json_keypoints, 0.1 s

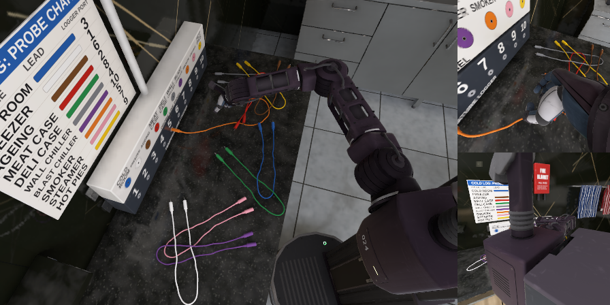R 420 -588 101, 56 6 -83, -36 -88 -31, 13, tips 14 22 90, 14 57 91, 5 36 62, -8 34 55, -18 33 50. Base. Camera 446 63 903, -5 -49 -87, -99 15 -3
{"arm": {"points": [352.6, -594.9, 200.4, 425.6, -573.6, 106.2, 413.8, -602.4, 96.2], "thumb": [14.5, 21.6, 90.1], "index": [14.2, 57.4, 91.4], "middle": [5.2, 36.3, 62.4], "ring": [-8.0, 33.9, 55.2], "little": [-18.1, 32.8, 50.1]}, "base": [0.0, 0.0, 0.000]}

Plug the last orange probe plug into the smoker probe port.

{"arm": {"points": [322.4, -636.8, 198.7, 387.3, -616.9, 98.4, 378.1, -647.6, 91.7], "thumb": [14.4, 20.9, 90.6], "index": [13.9, 57.5, 91.4], "middle": [5.2, 36.5, 62.0], "ring": [-8.1, 34.0, 55.4], "little": [-18.0, 32.8, 50.2]}, "base": [0.1, 0.0, 0.000]}
